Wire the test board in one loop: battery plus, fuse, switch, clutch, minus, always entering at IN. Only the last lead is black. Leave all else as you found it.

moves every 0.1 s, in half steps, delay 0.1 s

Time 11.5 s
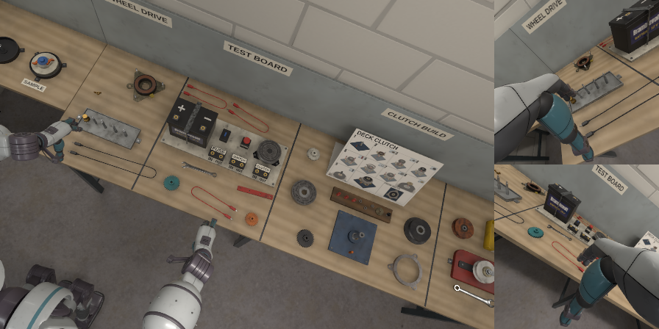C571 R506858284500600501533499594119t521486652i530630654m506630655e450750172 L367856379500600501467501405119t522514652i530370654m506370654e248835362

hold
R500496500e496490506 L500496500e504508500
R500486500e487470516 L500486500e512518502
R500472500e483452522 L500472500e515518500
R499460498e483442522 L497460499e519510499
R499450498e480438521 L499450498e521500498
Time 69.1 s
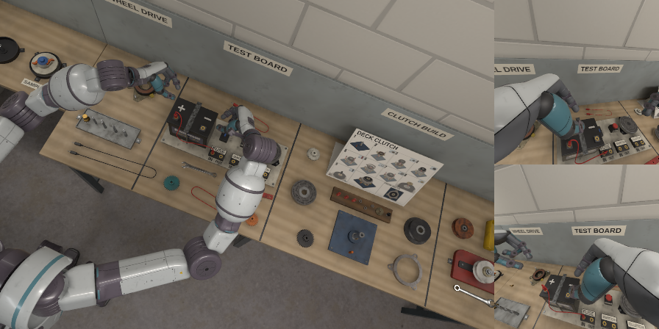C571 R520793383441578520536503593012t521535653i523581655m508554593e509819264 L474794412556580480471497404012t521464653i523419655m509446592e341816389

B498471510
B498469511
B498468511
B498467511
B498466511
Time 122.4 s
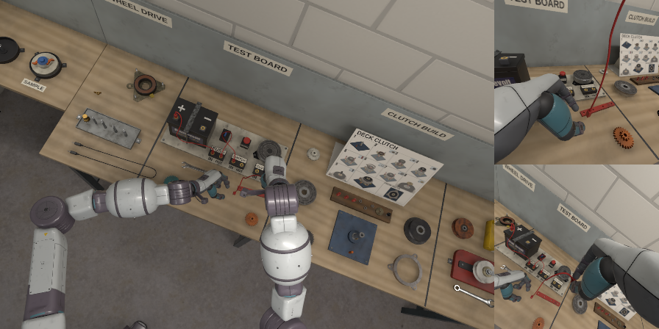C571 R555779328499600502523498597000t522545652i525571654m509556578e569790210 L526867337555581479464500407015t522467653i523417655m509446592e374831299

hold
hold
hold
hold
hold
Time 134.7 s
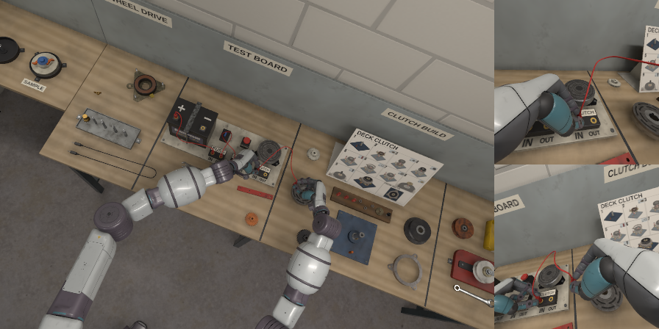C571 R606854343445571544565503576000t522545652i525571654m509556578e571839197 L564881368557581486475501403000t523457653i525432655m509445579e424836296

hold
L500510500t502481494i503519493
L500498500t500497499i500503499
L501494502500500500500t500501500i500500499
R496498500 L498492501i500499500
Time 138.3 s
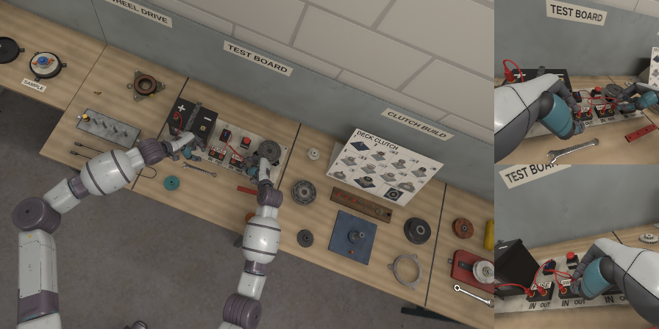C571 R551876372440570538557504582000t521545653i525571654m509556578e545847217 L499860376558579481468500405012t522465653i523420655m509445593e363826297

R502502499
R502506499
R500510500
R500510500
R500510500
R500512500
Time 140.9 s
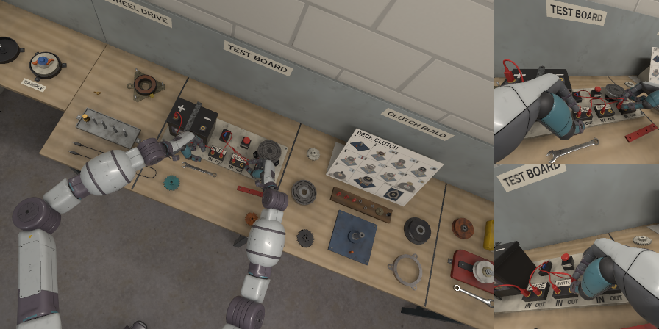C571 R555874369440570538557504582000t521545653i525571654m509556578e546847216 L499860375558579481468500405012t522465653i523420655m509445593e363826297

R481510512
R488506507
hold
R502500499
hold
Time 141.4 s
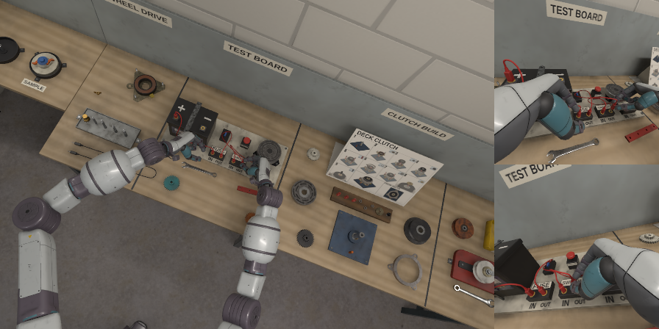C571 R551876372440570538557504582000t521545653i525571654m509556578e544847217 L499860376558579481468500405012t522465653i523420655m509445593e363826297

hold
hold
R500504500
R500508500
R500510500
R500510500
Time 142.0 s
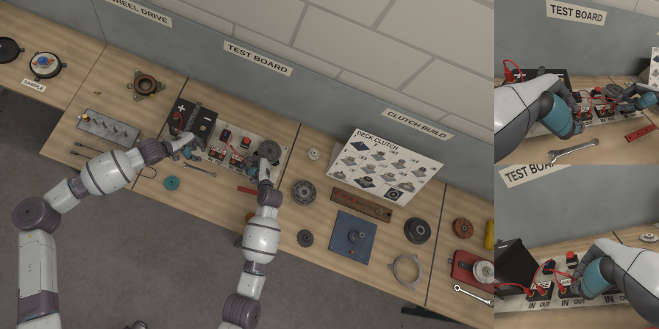C571 R551877372440570538557504582000t521545653i525571654m509556578e544848217 L499860376558579481468500405012t522465653i523420655m509445593e363826297

R500512500
R500512500
R500512500
R500516500
R500500500
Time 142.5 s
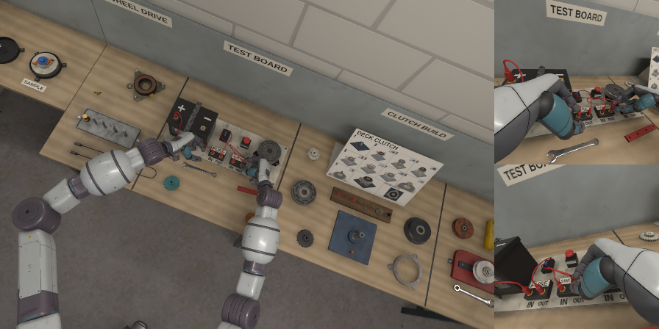C571 R552879371440570538557504582000t522545653i525571654m509556578e543848217 L499860375558579481468500405012t522465653i523420655m509445593e363826297

hold
hold
hold
hold
hold
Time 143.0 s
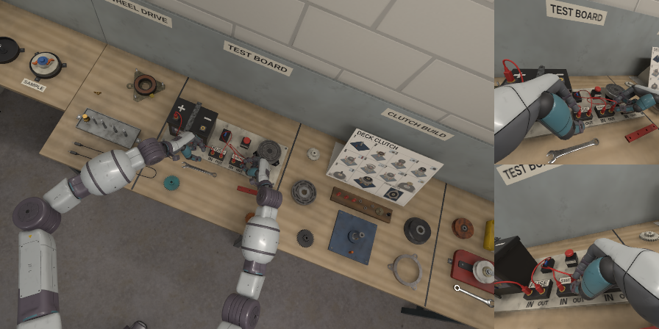C571 R551879371440570538557504582000t521545653i525571654m509556578e544848217 L499860376558579481468500405012t522465653i523420655m509445593e363826297

Rt503522492i503478491m500499501
Rt504529488i505471487
Rt504530487i505470486
hold
Rm500501500
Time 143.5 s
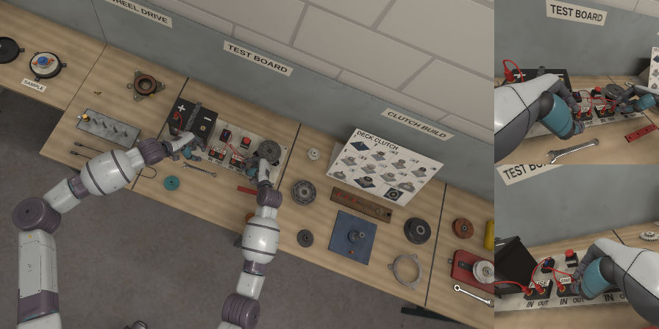C571 R551879372440570538557504582000t520545652i525571654m509555579e544848217 L499860376558579481468500405012t522465653i523420655m509445593e363826297

R500500500
R500502500
R500506500
R500510500
R500514500
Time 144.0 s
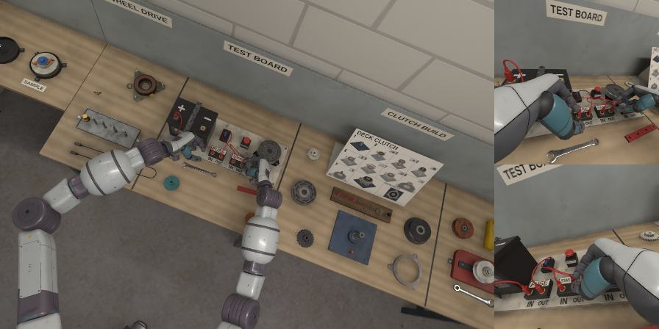C571 R551879371440570538557504582000t520546652i526571654m509556579e543848217 L499860375558579481468500405012t522465653i523420655m509445593e363826297

R501518502
R501520502
R501522502
R498524501
R498528501
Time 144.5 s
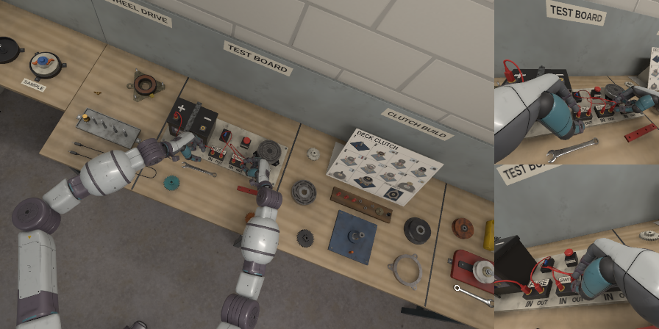C571 R552880371440570539557503582000t521546652i527571654m509556579e543848217 L499860375558579481468500405012t522465653i523420655m509445593e363826297

R499532503
R499532503
hold
hold
R498524501
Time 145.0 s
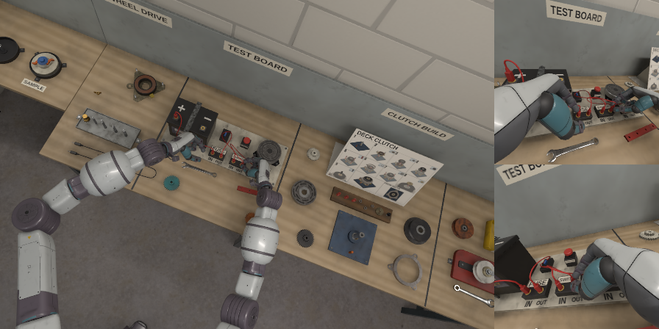C571 R552881371440570539557503582000t522546652i527571655m509556579e543849217 L499860375558579481468500405012t522465653i523420655m509445593e363827297

R498516501
R500512500
R500508500500500500500
R500502500
R502498499
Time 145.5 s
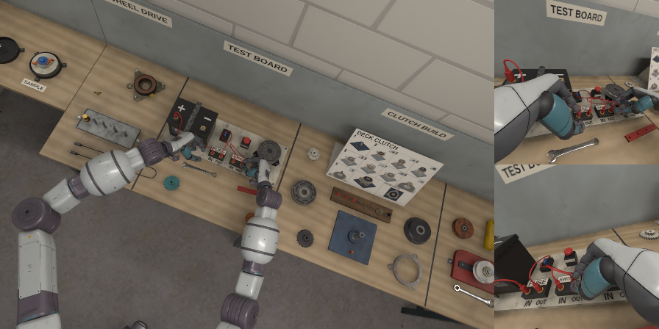C571 R552881372440570539557503582000t521546652i527571655m509556579e543849217 L499860375558579481468500405012t522465653i523420655m509445593e363827297

hold
R502504499
R501508497
R502512499
R502516499
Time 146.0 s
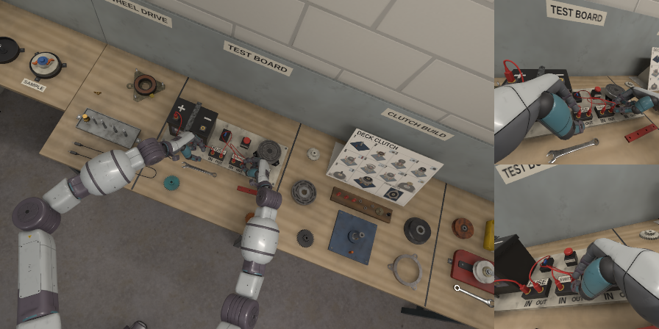C571 R552881371440570539557503582000t521546652i526571655m509556579e543849217 L499860376558579481468500405012t522465653i523420655m509445593e363826297

R502520499500500500500
R502524499
R502528499
R500532500
R500534500
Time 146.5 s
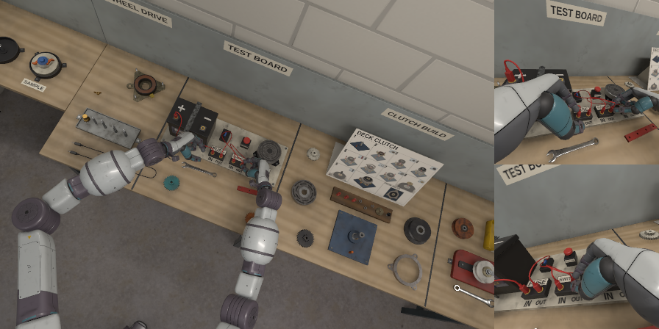C571 R552882371440569540557502582000t522547652i527571655m509556579e542849217 L499860375558579481468500405012t522465653i523420655m509445593e363826297

R500536500498500501500
hold
R500536500
hold
hold
R500516500498500501500t502525490i502472487m500499501
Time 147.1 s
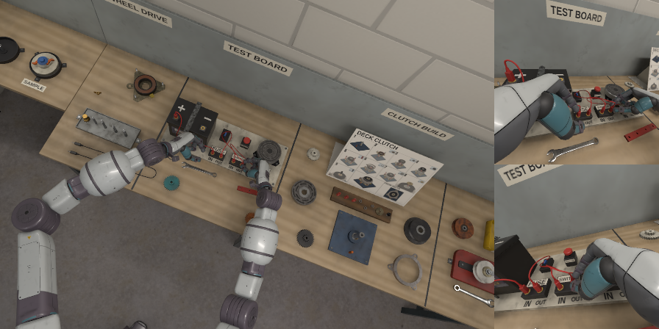C571 R552882371440569540557502582000t523547652i527571655m509556579e542850217 L499860375558579481468500405012t522465653i523420655m509445593e363826297

R500500500500500500500t500511496i500486494m500499506
R500496500t499495500i498502499m500500507
R502494499t499490501i497509500m500498510 L496498502501500502500
R509486494t500489502i498510501m499499511 L476498503501498508500
R513474490t500491502i497508501m499500510 L452502509505496517500
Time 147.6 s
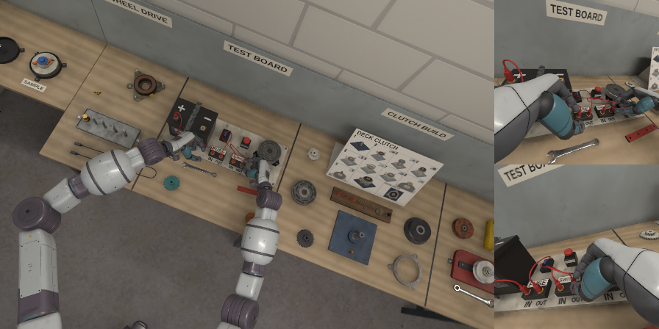C571 R552881371440569540557502582005t521540652i525576654m509554588e544851216 L498860376557580481469500405012t522465653i523420655m509445593e362826297

R520464485t500497500i498503500m499501507 L430504513506494526500
R524454479i499500500m500501504 L414506516506492532500
R525448471t500501500i500499500m500500501 L408506518508492536500
R521448461499502498500m501500498e542504466 L405508517509492537500e470468495
R513454452497502497500m500499497e545514456 L406508519509492537500e472468494
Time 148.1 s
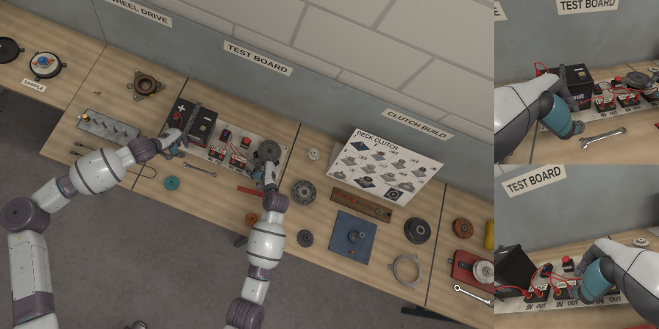C571 R558869366440569541558501582012t521535653i523581655m508555597e552851210 L476862381536593490475499403012t522465653i523420655m509445593e353819295

R507456443497502497500e543520452 L406506519508492536500
R504462440497502497500m500500498e538522450 L405510517506492536500
R504458440498502496500 L405508517509492537500
R502460441497502499500 L405510515509492537500
R504462440497504499500 L404512513509492537500
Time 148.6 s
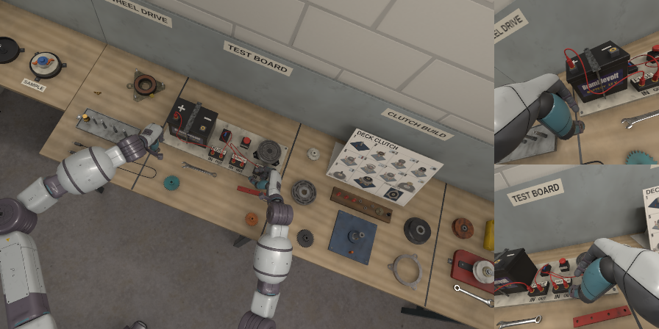C571 R560857350445572541560500580012t521535654i523581655m509554593e562856197 L449864386504600500483501401012t522465653i523420655m509445593e346814293

R505458442497502497500 L404512513508494536500
R504460440494502496500 L401512512507496534500
R504460440497502497500 L401512510507500534500e471486486
R504458440497502497500 L400514508506504532500
R504458440497502497500 L399512506506504532500
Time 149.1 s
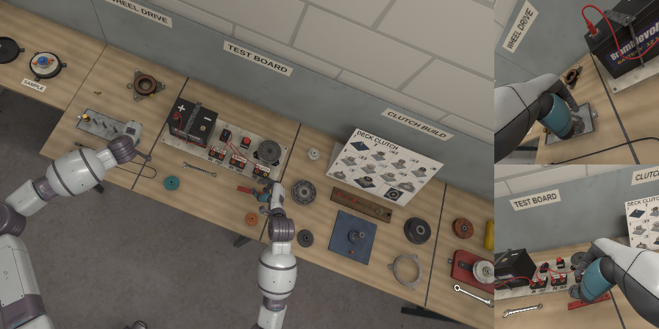C571 R561846334449575542564500577012t521535654i523581655m509554593e570857186 L421867390473596507486504401012t522465653i523420655m509445593e338811289

R505456442497502497500 L397512507506504532500
R505460442497502497500e530486466 L398512505508504531500
R505458442497504497500 L398514505508504529500
R504458440495504498500 L398514503506502530500
R504460440495502498500 L399516502506502530500
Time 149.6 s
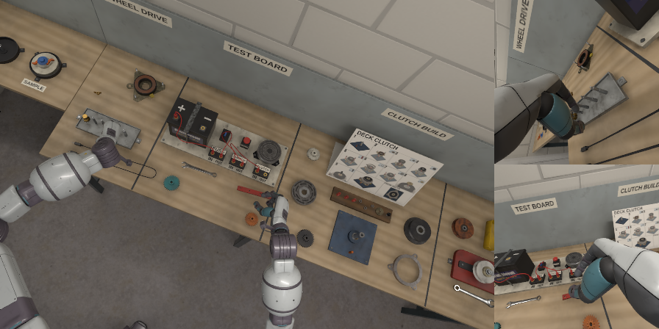C571 R562834318453578542567500575012t521535654i523581655m509554593e577855177 L392869392448584515481506402012t522465653i523420655m509445593e327810282

R505460442497502497500 L400516504508504531500
R505460444497502497500 L405524504508504531500
R504464451497502497500 L427544501508504531500
R504468457497502497500 L452566500506504530500e503512501
R504478468 L479568502505502522500e515514511
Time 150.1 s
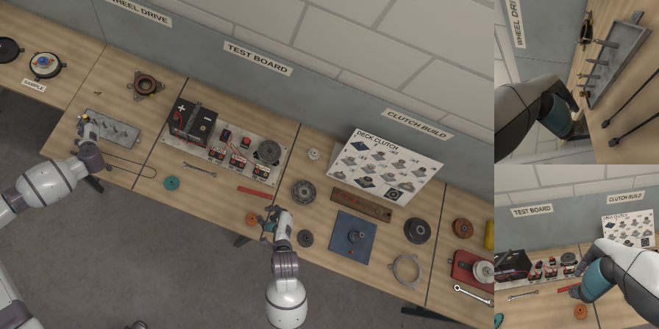C571 R563824303457580542569499572012t521535654i523581655m509554593e582852169 L367876393427565522476507403012t522465653i523420655m509445593e322811278

R504484479497500499500 L496554502503502514500
R502490488 L504530498501500508500
L499510498502500504500
L500500500
hold
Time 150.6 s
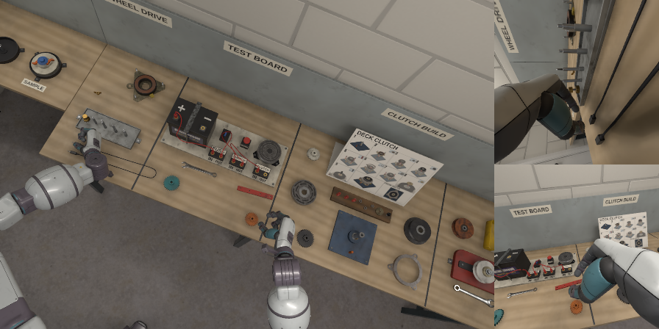C571 R564821299457581541569500572012t521535654i523581655m509554593e584850168 L366885393422557525474506404012t522465653i523420655m509445593e324813280

hold
hold
R503502501
L502500499
hold
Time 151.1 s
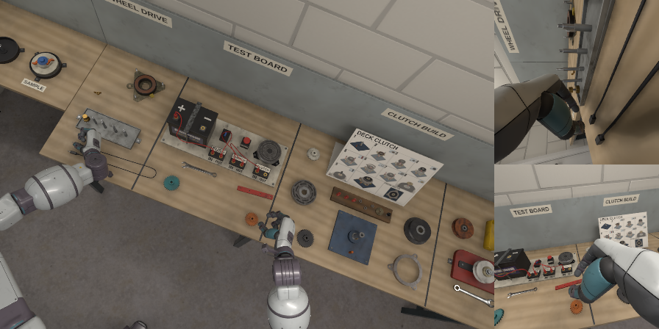C571 R564821299457581541569500572012t521535654i523581655m509554593e584850168 L366885393422557525474507404012t522465653i523420655m509445593e324813280

hold
hold
L500502500
L498506496
L500510494
L500510494
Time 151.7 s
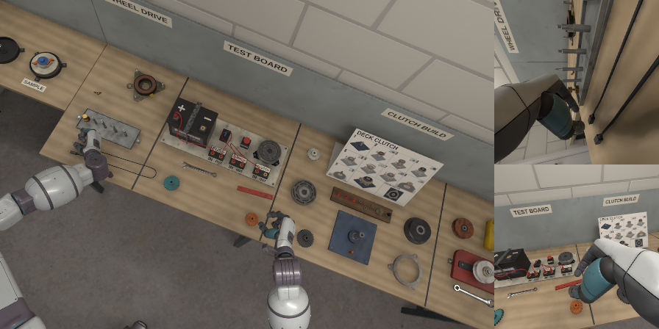C571 R564821299457581541569500572012t521535654i523581655m509554593e584850168 L366886392422557525474507404012t522465653i523420655m509445593e324813279

L500510494
L498510494
L498510494
L498510496
L498512496
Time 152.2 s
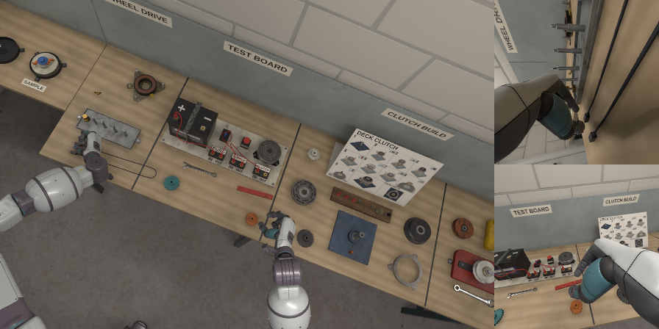C571 R564821299457581541569500572012t521535654i523581655m509554593e584850168 L366889391422557525474507404012t522465653i523420655m509445593e324814279

L501512497
L502512499
L500512500
L500512500
L500510500
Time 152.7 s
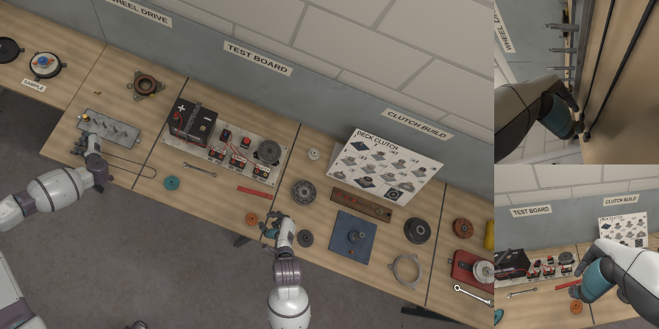C571 R564821299457581541569500572012t521535654i523581655m509554593e584850168 L366892391422557525474507404012t522465653i523420655m509445593e324815280

L500510500
L500512500
L500500500
hold
hold
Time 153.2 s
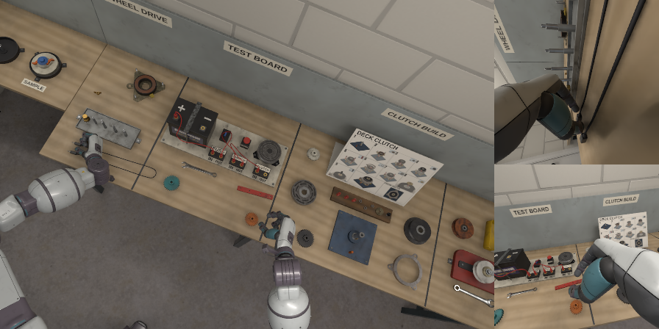C571 R564821299457581541569500572012t521535654i523581655m509554593e584850168 L366893391422557525474507404012t521465653i523420655m509445593e325816280

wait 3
Li500501500
Rt500497500i500503500 Lt500497500i500505500
Lt500496500i500506500
Li500506500
Lt500496500i501506500
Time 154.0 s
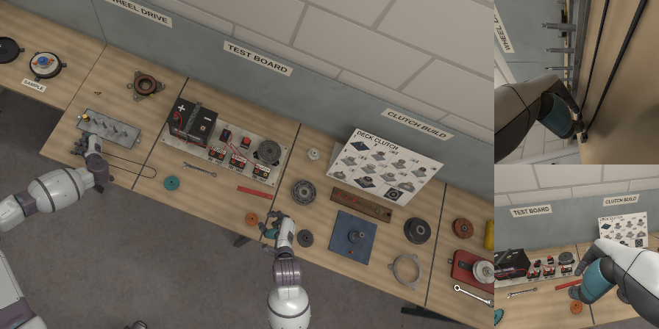C571 R564821299457581541569500572016t521533654i523583655m509554593e584850168 L366893391422557525474507404006t521461653i524425655m509445593e325816280

Lt500496500i501506500
Li501506500
Lt500496500
Lt501496499i501506498
Lt501490497i502511496m500501496
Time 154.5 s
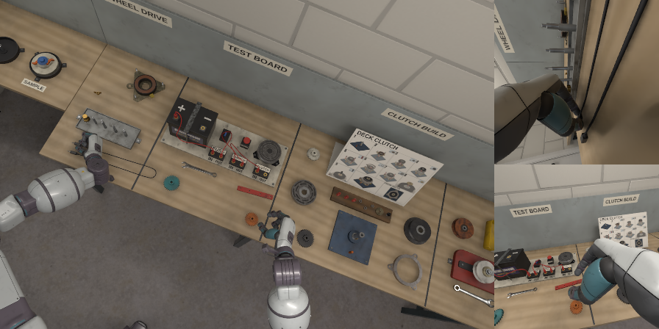C571 R564821299457581541569500572016t521533654i523583655m509554593e584850168 L366893391422557525474507404001t521459653i524430656m509445593e325816280

Lt502484495i503517493
R496502502 L500498500
R493504505 L499494498t502484495i503517494m500500496
R490506506 L500488500m500500496
R488506507 L500482500m500500496
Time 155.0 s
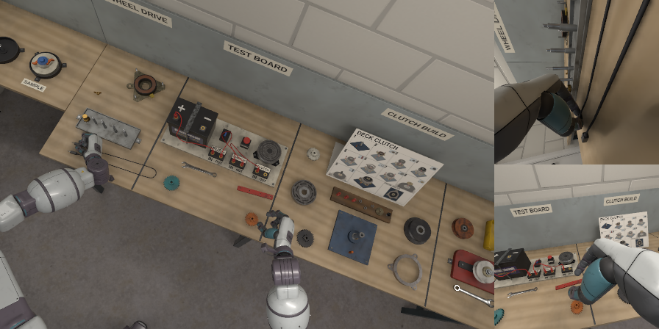C571 R563822300457581541569500572016t521533654i523583655m509554593e583851169 L366892391422557525474507404000t521458653i526431655m509446586e324815279

R486508508 L504474500497500499500m500500496
R484508509 L506468500
R482510509 L508460499499502498500t503484495m500500496
R481512512 L509454496
R479512513 L509448496m500499497
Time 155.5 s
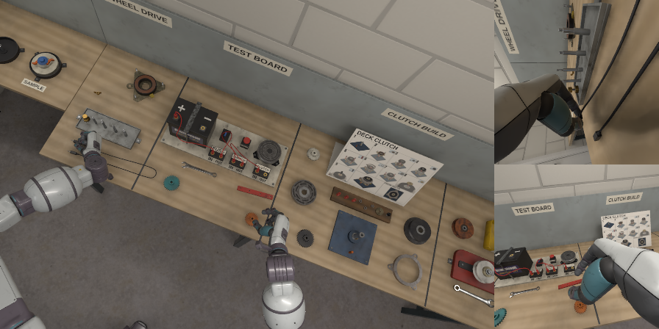C571 R558824302457581541569500572016t521533654i523583655m509554593e581852171 L367883390423558525473506404000t521457653i526431655m509446581e322812278

R479512513 L512442497499502498500
R477512513 L516434498499504498500
R477512513 L518428497499504498500
R477514513 L519422494
R476514514 L519416494499502498500t504484495m500499499e495478498
